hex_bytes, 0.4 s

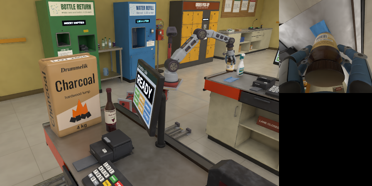R 1022 560 2322, 19 98 4, -26 1 97, 63, tips 19 -41 146, 18 38 146, -18 40 146, -18 -42 146. Base. Camera 1628, 0 37 93, 100 1 0

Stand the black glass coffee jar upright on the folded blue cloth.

73F7C1B8E8077FF8169E6800800800800800800800800800800800800800800800
